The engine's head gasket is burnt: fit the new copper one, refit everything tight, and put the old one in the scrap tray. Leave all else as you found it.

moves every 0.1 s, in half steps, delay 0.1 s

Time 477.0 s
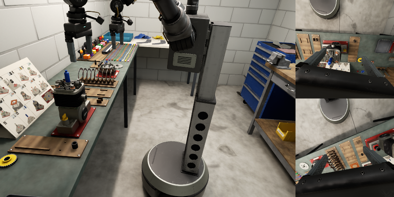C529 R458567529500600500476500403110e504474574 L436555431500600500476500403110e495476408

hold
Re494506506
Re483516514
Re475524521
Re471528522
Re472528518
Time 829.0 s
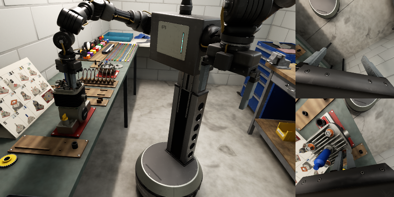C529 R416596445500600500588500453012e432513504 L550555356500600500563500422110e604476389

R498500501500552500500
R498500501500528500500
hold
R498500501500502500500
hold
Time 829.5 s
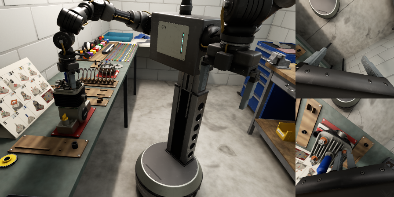C529 R416596445500600500567500426014e432514504 L550555356500600500563500422110e604476389

hold
R498500501500500500510
R498500501500500500507
hold
hold
R502498499
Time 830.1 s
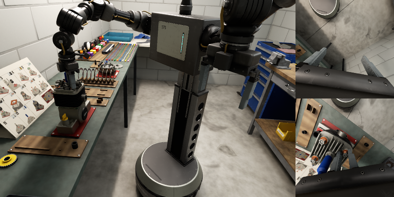C529 R415597445500600500567500426021e432514504 L550555356500600500563500422110e604476389

R502486499
R502470499
R500454500e514460504
R501442502500494500500e521446501
R501424502500462500500e530434501
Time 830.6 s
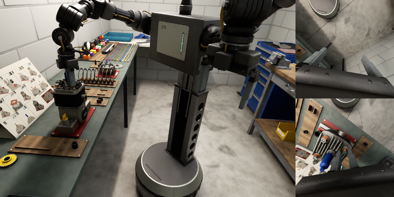C529 R415592445500600500567500426021e433510504 L550555356500600500563500422110e604476389

R501414504500424500507e534432501
R502410512500400500500e532426515
R503416528500394500525e526424529
R505432553500394500500e510424558
R508454577500394500522e490440579
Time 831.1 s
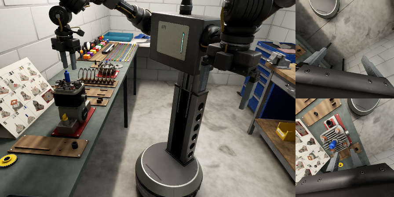C529 R416572447500600500597500477042e440493507 L550555356500600500563500422110e604476389

R510472589500396500500e475456592
R511482593500394500523e470468596
R511486593502394499500
R513488591502394499523e480478593
R513486591502394499500e486480591
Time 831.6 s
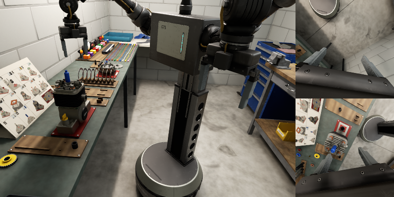C529 R418564468500600500578500562083e435481529 L550555357500600500563500422110e604476389

R512486587500398500513e493480589
R508490575500414500500e498482572
R506492557502438499500e491498556
R504496530502466499500
hold
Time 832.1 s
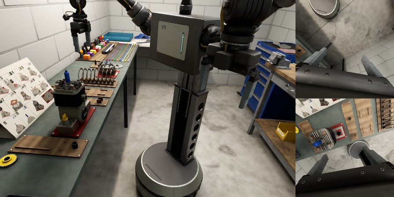C529 R420561488499600500513500599110e433477548 L550555357500600500563500422110e604476389

hold
R501500497500500500500
hold
hold
hold
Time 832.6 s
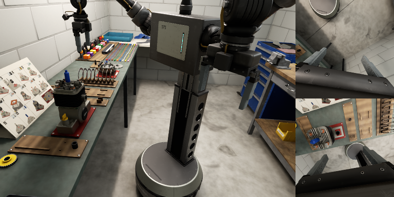C529 R421561489500600500507500600110e432478550 L550555356500600500563500422110e604476389

hold
hold
R500500500
hold
hold
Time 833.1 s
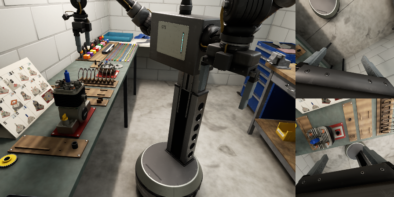C529 R420561489500600500507500600110e432478550 L550555356500600500563500422110e604476389

hold
hold
hold
hold
hold
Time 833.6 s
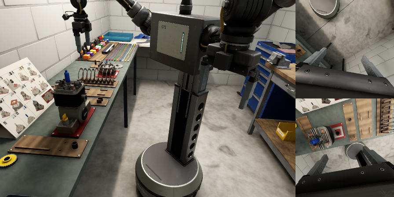C529 R420561489500600500507500600110e432478550 L550555356500600500563500422110e604476389

hold
hold
hold
hold
hold
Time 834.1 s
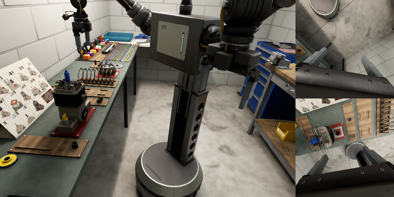C529 R420561489500600500507500600110e432478550 L550555356500600500563500422110e604476389

done
